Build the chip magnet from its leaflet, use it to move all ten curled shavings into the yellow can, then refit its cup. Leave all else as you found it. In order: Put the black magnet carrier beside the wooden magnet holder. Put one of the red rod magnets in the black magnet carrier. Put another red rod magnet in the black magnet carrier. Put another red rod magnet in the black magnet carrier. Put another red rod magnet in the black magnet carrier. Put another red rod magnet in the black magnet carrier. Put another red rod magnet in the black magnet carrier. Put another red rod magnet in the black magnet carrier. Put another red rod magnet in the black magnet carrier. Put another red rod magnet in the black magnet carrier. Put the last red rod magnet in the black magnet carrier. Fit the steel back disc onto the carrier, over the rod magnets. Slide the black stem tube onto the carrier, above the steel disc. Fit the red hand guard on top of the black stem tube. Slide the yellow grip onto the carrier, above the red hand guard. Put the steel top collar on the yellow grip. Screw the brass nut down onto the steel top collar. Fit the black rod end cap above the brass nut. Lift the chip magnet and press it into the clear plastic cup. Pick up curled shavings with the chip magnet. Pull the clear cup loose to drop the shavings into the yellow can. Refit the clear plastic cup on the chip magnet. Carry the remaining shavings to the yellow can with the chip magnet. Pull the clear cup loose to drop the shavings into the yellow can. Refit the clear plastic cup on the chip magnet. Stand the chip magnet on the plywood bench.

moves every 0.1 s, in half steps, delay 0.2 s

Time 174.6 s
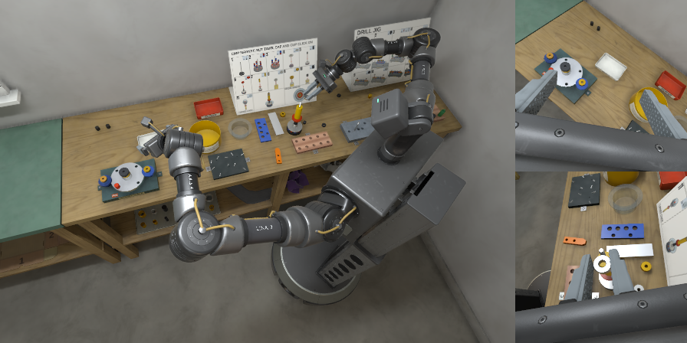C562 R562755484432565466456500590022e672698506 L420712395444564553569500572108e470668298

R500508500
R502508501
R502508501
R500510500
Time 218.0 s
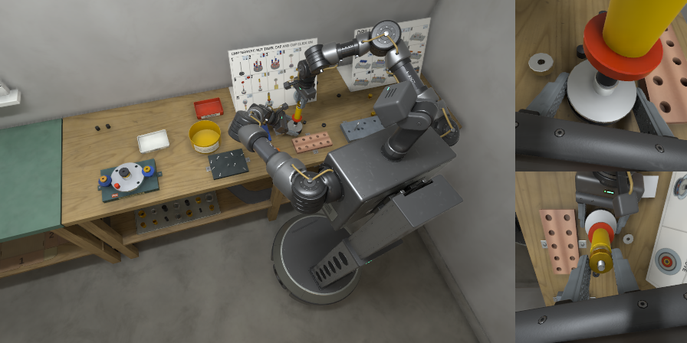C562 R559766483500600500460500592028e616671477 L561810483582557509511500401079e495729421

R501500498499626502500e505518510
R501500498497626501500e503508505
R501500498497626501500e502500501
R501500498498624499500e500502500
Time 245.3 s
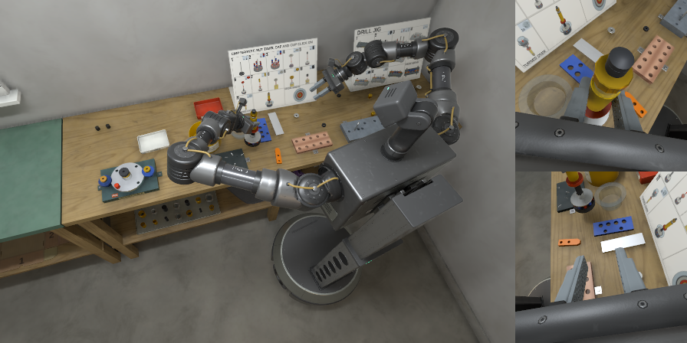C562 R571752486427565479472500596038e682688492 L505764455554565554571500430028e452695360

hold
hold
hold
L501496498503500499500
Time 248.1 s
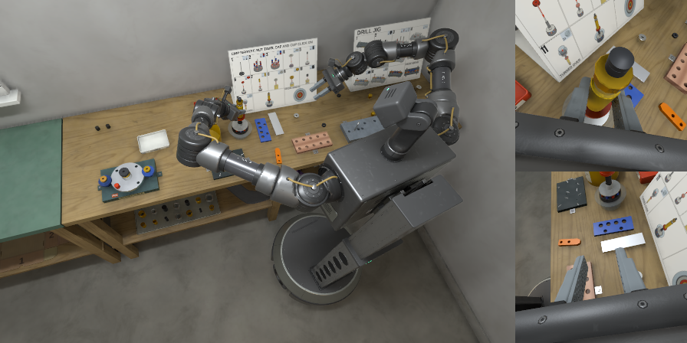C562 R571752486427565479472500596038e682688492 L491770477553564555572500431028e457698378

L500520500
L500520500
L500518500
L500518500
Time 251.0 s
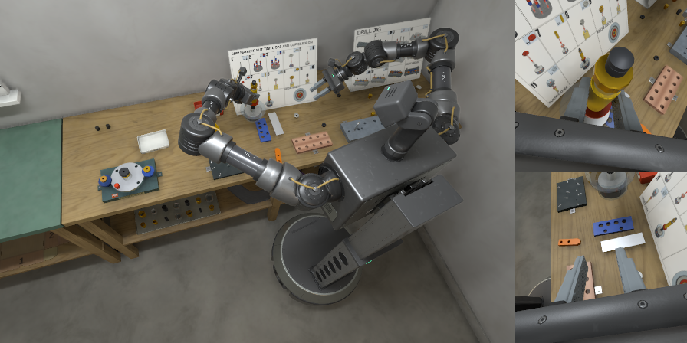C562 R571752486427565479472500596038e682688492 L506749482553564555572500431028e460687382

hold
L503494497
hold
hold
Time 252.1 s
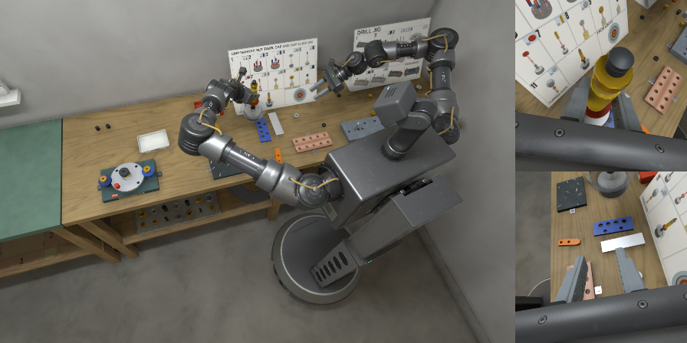C562 R571752486427565479472500596038e682688492 L506749482553564555572500431028e460687382

L496496494 B500500544
R496498494 B500500556
L494496492 B500500565
R497498495 B500500572
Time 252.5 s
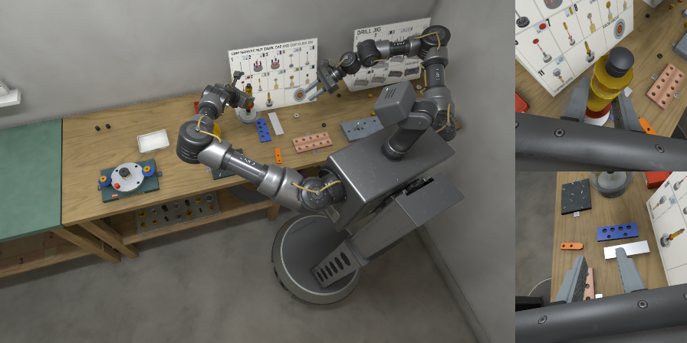C562 R562752483428564473465500594038e672688497 L498749475549564559577500436028e459687371

L501494496 B500500576
B500500576
B500500573
B500500567
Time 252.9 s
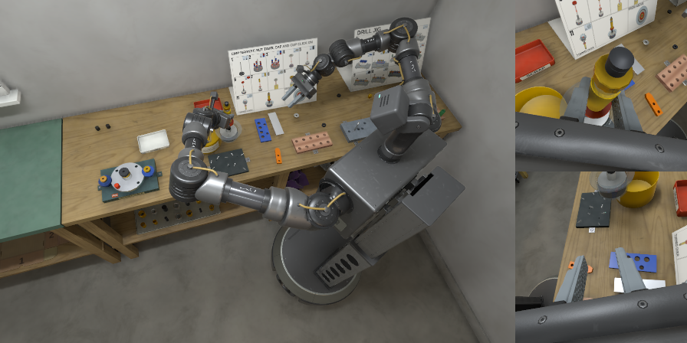C562 R537752470435565460447500585038e642688506 L476749449536564568588500453028e459687340

B500500559
L504494501 B500500547
B500500534
R505498504499500502500 L505494504 B500500519
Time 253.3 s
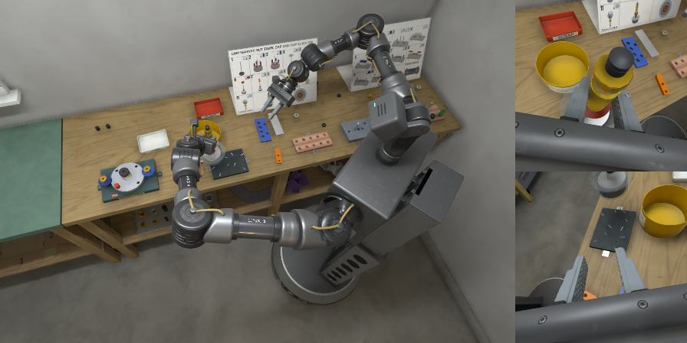C562 R516752453445565448431500573038e613688510 L460749420522564573596500471028e465687310

hold
L504494506
R503500503
hold
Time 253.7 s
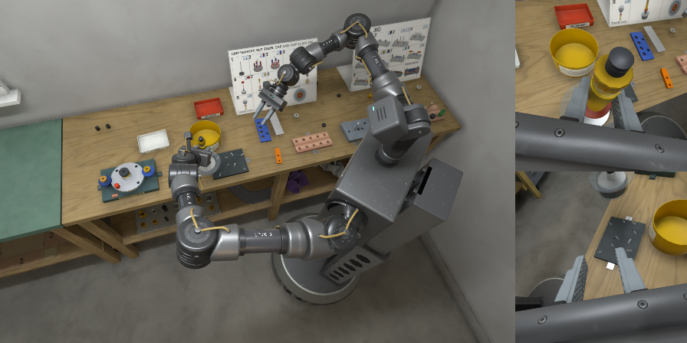C562 R510752447448564444427500568038e603688510 L457749410517564575597500477028e469687301

hold
hold
hold
L503496499
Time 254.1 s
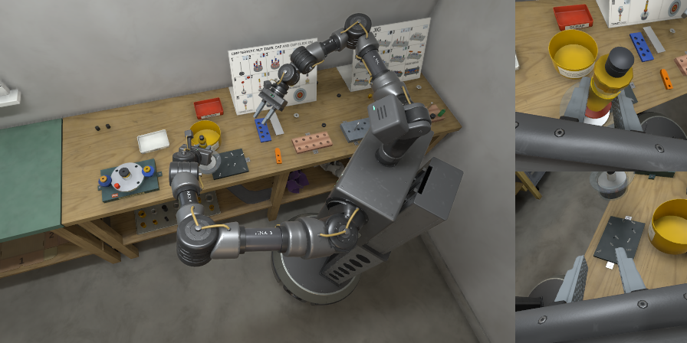C562 R510752447448564444427500568038e603688510 L457749412518564575597500477028e469687301

hold
hold
R503498499
L505506504
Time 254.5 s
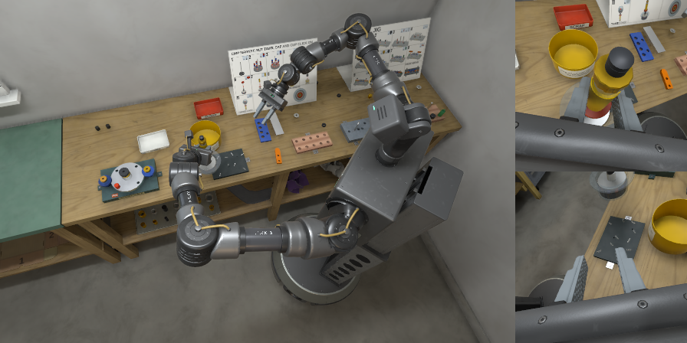C562 R510752447448564444427500568038e603688510 L457749411518564575597500477028e469687301

L514522515
L524546529
R500500500 L533566540500502500500
L533572540
L524564529
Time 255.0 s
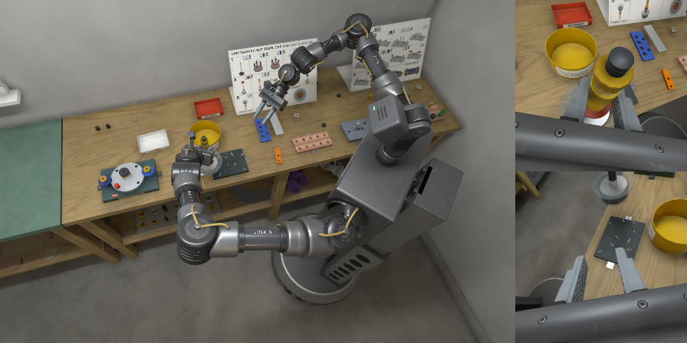C562 R511752447448564444427500568038e603688510 L459754414517564575597500477028e468690304

L514548515
L508538502
L504526499
hold
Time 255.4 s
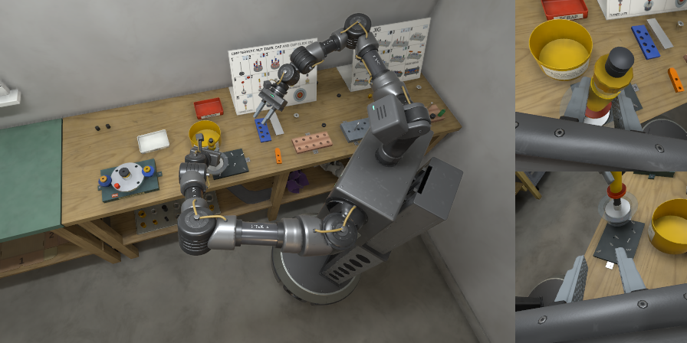C562 R510752447448564444427500568038e603688510 L464767420518564574597500476028e466698311

hold
hold
hold
hold
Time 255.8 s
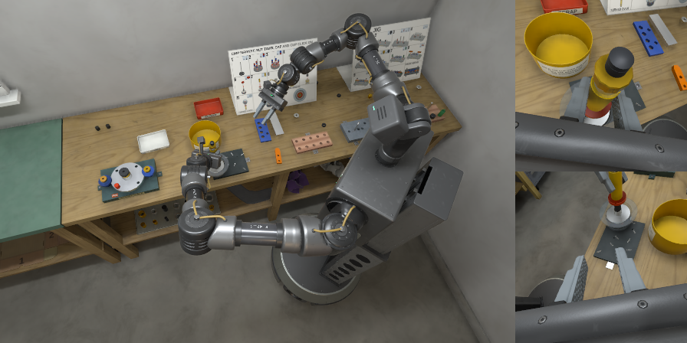C562 R510752447448564444427500568038e603688510 L464771421518564574597500476028e466700312

hold
L499496497
hold
hold
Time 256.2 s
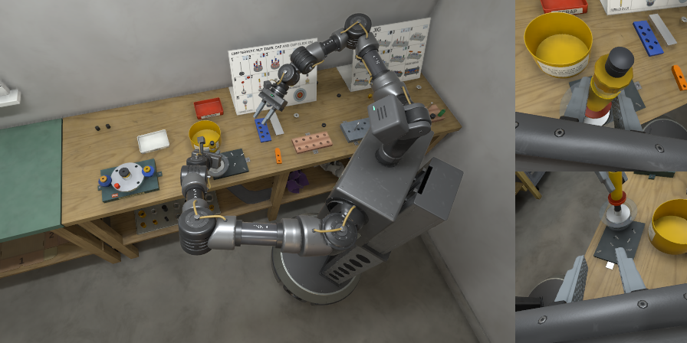C562 R510752447448564444427500568038e603688510 L464771420518564574597500476028e466700312

hold
L503500499
L502506501
L502506513
L502500526
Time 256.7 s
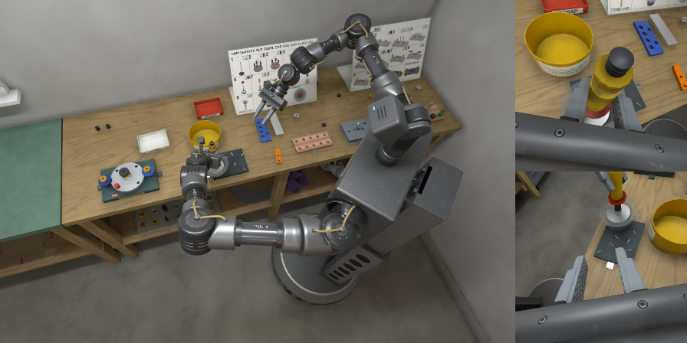C562 R510752447448564444427500568038e603688510 L464771420518564574597500476028e466700312

L505494537
L506494540
L512494535
L517494526
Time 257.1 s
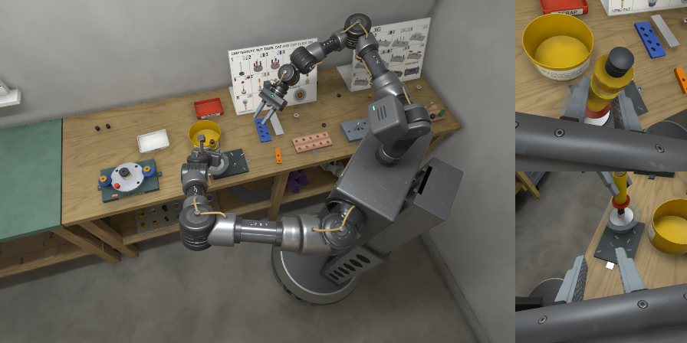C562 R510752447448564444427500568038e603688510 L464773425518564574597500476028e466702316

L527496513e501490511
Re500500500 L537496503e501492504
L541494496
L542494494
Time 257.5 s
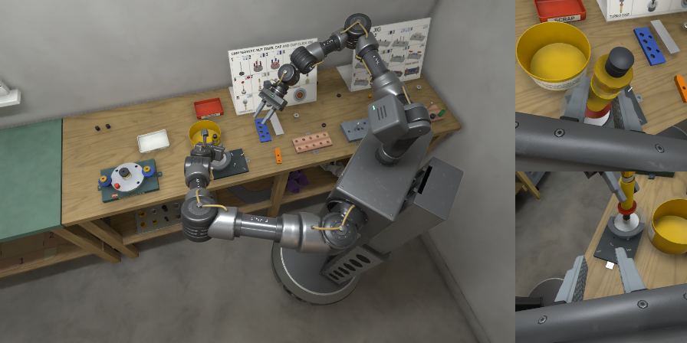C562 R510752447448564444427500568038e603688510 L467773430518564574597500476028e467702321

L542494494
L544496495
L543494497
L545494498
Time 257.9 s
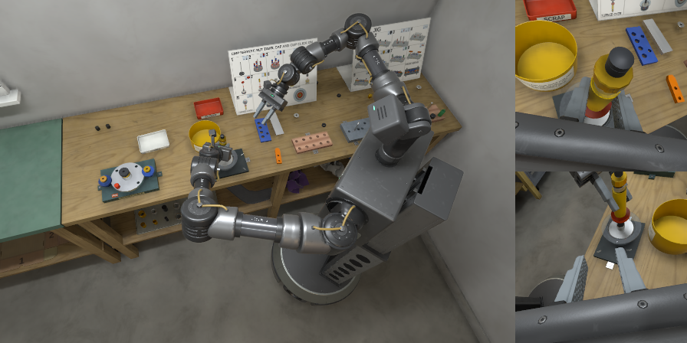C562 R510752447448564444427500568038e603688510 L475773430518564574597500476028e467701321

L545494498
L543496497
L541496496
L541496496
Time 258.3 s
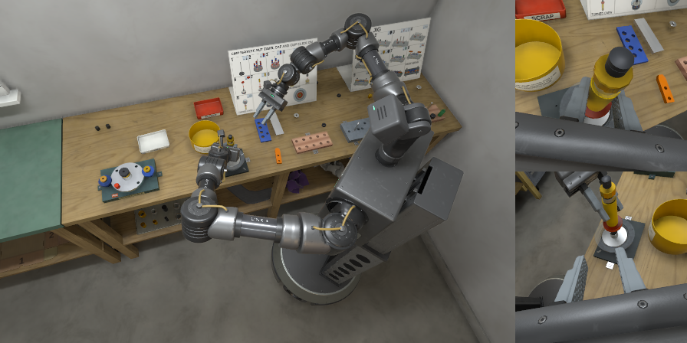C562 R510752447448564444427500568038e603688510 L483772430518564574597500476028e467701320

L538496500
L532496506
L516496516
L500496527
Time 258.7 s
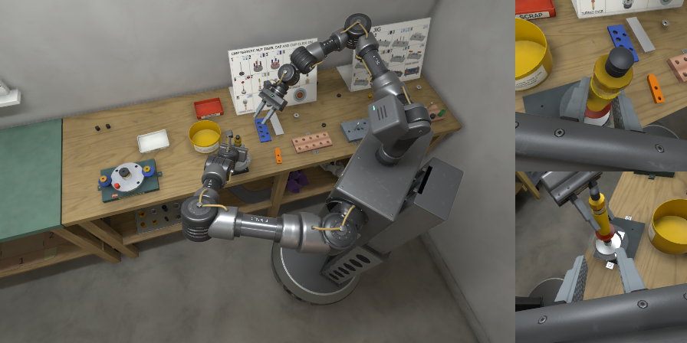C562 R510752447448564444427500568038e603688510 L490773429518564574597500476028e467702321

L487496534
L484494537e507496538
L484494537
L486492536
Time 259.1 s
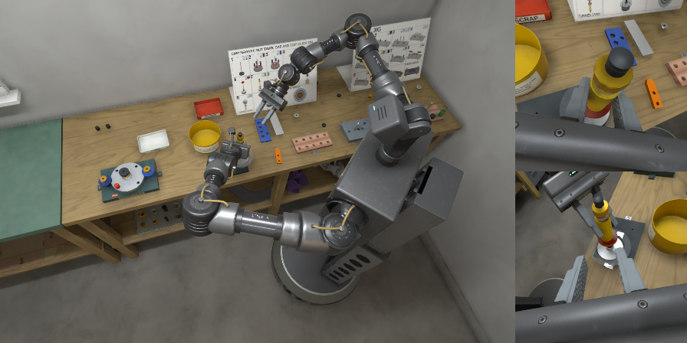C562 R510752447448564444427500568038e603688510 L491773434518564574597500476028e467702326

L490482524
L494470513
L497458503
L500454500
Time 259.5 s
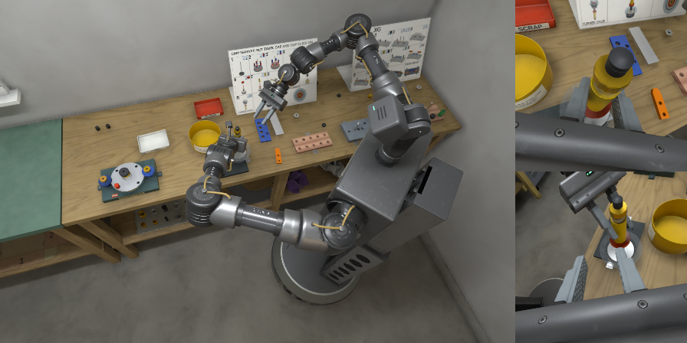C562 R510752447448564444427500568038e603688510 L489772441518564574597500476028e468701332

L501468498
L503482499
hold
hold
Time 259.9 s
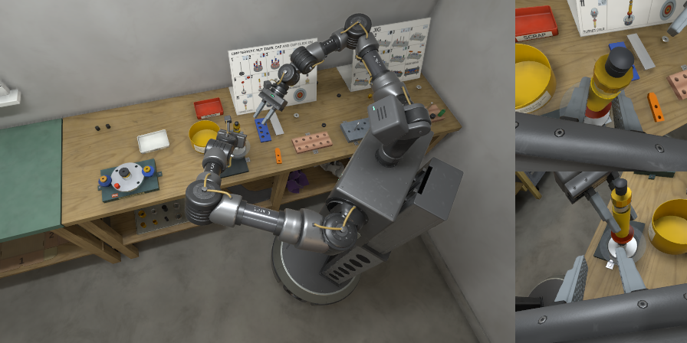C562 R510752447448564444427500568038e603688510 L488765442518564574597500476028e469697331

L501496498
hold
R493504502499504502506
R474512508496510505500
R449524515491516510516
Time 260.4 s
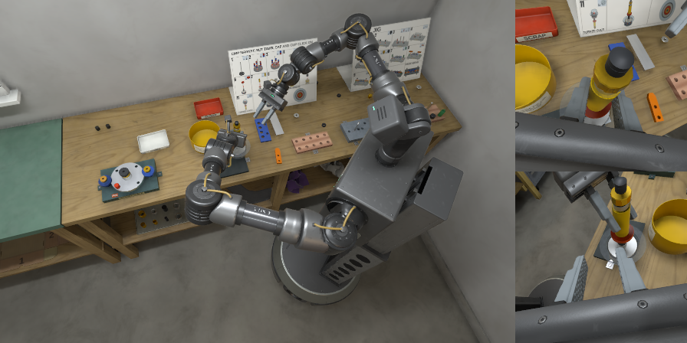C562 R510752447448564444427500568038e603688510 L488765442518564574597500476028e469697331

R426534522487524515500
R414542527486528518510
R413546529485532520500
R416550527485532520513e468582488
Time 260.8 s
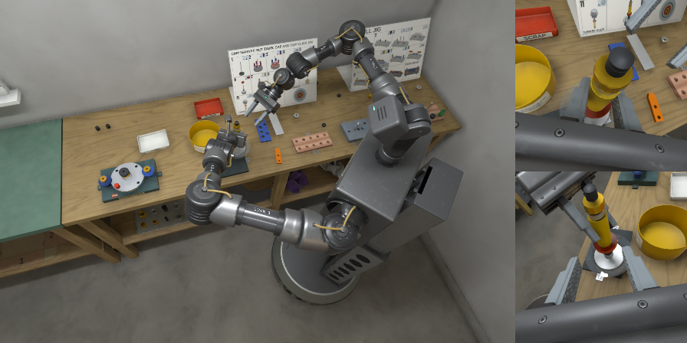C562 R500757450437557447435500576061e600695510 L488765441518564574597500476028e469697331

R420554527487532521500e464584482
R422558527490532524513e467586479
R426568527492532525500
R428566527492532525513
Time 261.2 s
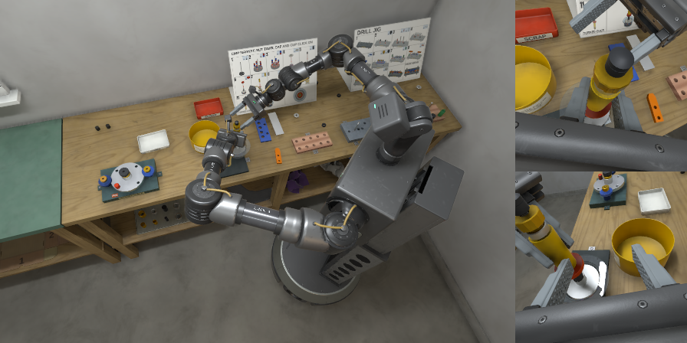C562 R484767456421543457452500588084e594710507 L488765442518564574597500476028e468696332

R431568526490532524500
R438562524491530522507
R450550520494526519500
R467532512496518513500
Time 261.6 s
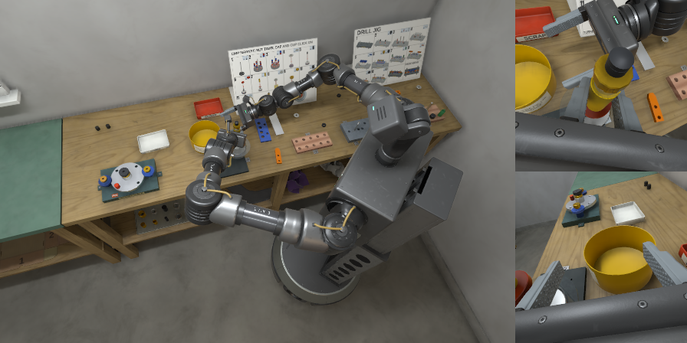C562 R470780461408528472471499596109e587729501 L488765442518564574597500476028e469697331

R484514505
hold
R502498501
hold
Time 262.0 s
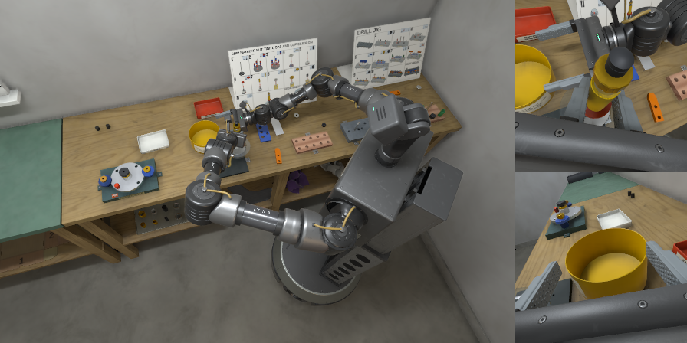C562 R464786463404521481480500598110e583741494 L488765441518564574597500476028e469697331

hold
hold
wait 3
L500472500
L497448501
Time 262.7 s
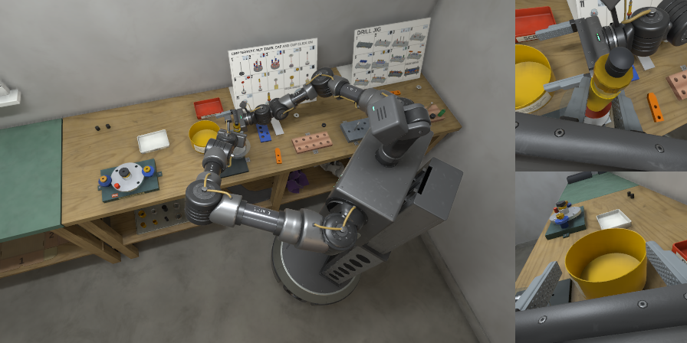C562 R464786463404521481481500598110e583741494 L488765442518564574597500476028e469697331

R503496499 L491418508502496501500
L482400515504494501500e509438499
L462402528505490504500
L444408543508490507500
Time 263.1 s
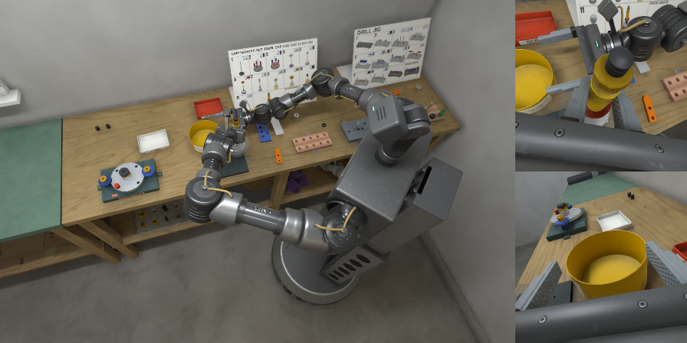C562 R463784463404520481481502598110e583741494 L487757442519566573597498477028e469693331

L421420557515488511500
L403416559518486514500
L391434551515486518500
R516540490 L399452554515488518500
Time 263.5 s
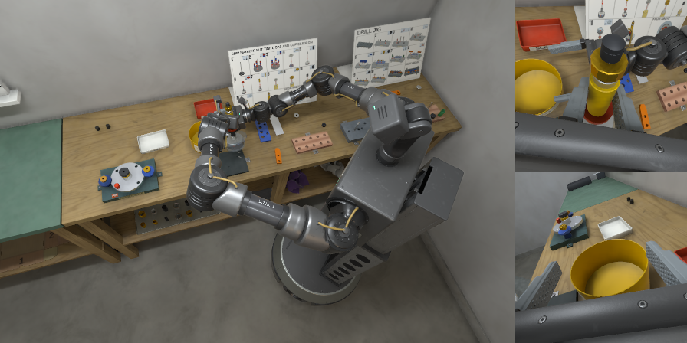C562 R462780464404519482483507598110e583739494 L479748449519568571598491483030e472686337

L416526538503490505500
L414544538502490501500
L422562534500490500500
L441554525
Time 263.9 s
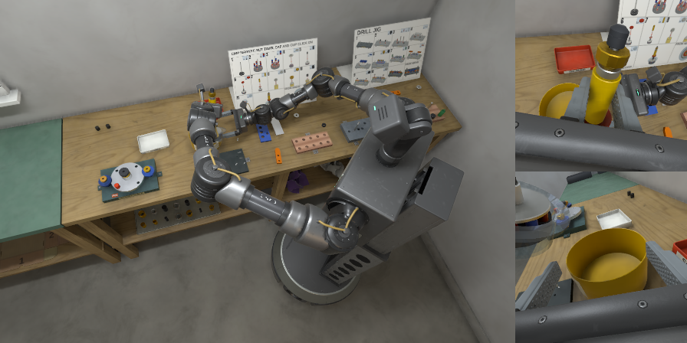C562 R464786463404521481481501598110e583741494 L460743459508564577599500489028e474686344

L469534511497494501500
hold
hold
hold
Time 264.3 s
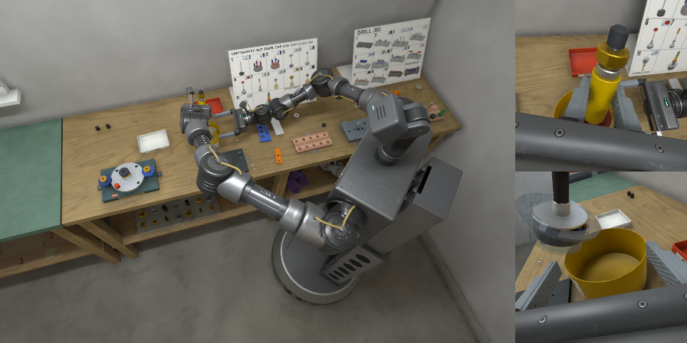C562 R464786463404521481481500598110e583741494 L450751464505563577600500493028e476695353

hold
hold
L501498498497500501500
hold
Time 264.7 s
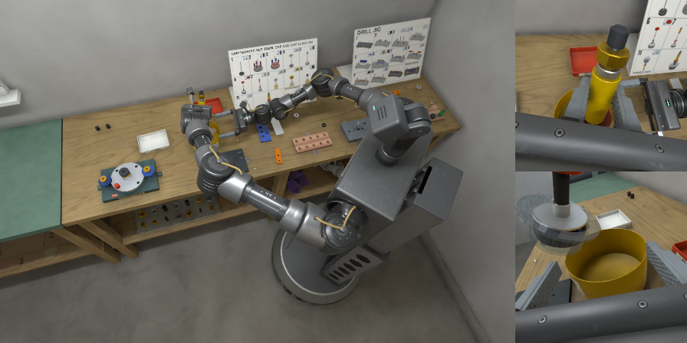C562 R464786463404521481481500598110e583741494 L450751464505563577600500494028e476695353

L501496498
L501496498498500499500
hold
hold
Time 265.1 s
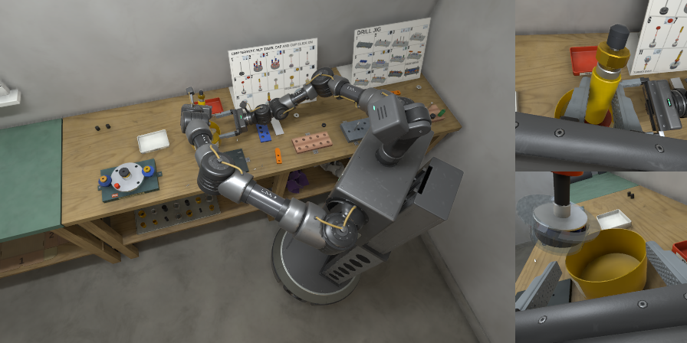C562 R464786463404521481480500598110e583741494 L450752464505564577600500494028e476695353

hold
hold
hold
hold
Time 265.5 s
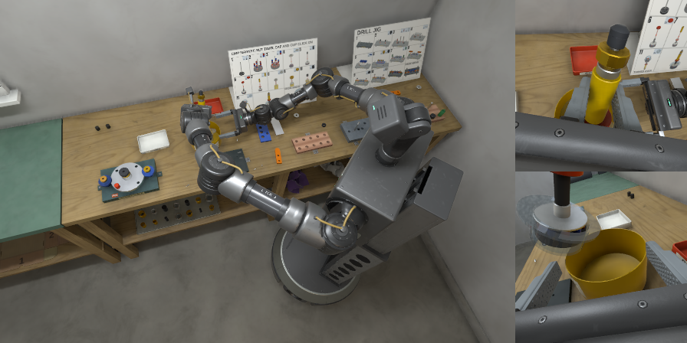C562 R464786463404521481481500598110e583741494 L450752464505564577600500494028e476695354

hold
hold
hold
hold
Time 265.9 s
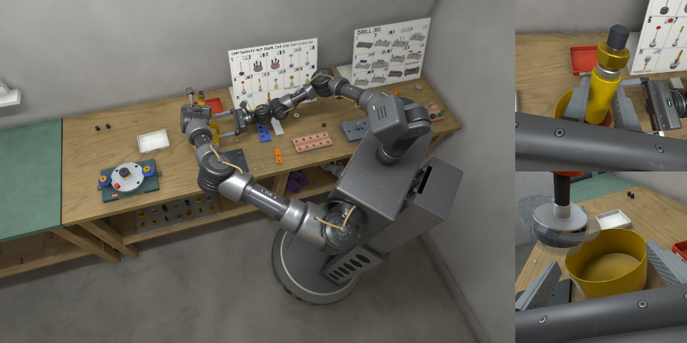C562 R464786463404521481481500598110e583741494 L450752464505564577600500494028e476695354

hold
hold
hold
hold
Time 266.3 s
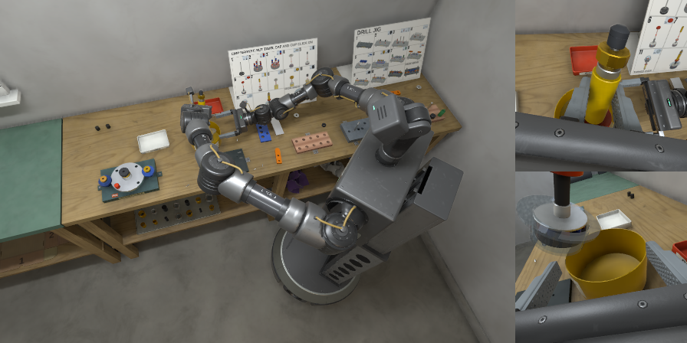C562 R464786463404521481481500598110e583741494 L450752464505564577600500494028e476695354

R524496504
R548494509
R565492513
R568488511
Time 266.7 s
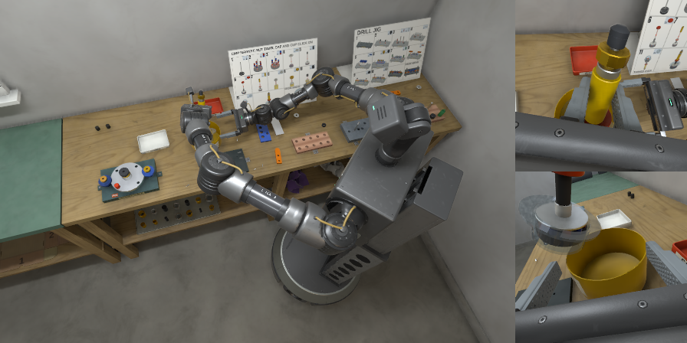C562 R466786464404521481481500598110e584741494 L450752464505564577600500494028e476695354

R579482511502498494500
R589472510503496490500
R598462508504496487500
R604458508504494487500e583436548
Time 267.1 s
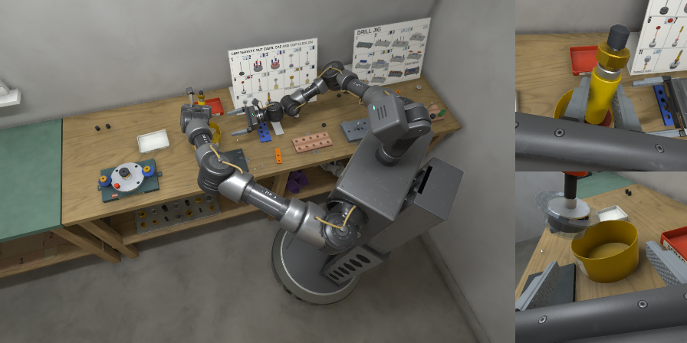C562 R480783466405523481480500598110e595738502 L450752464505564577600500494028e476695354

R606456509505494485500e585432542
R606458509503494484500e590434535
R604458508503494484500e592438527
R606458509503494484500e596440520
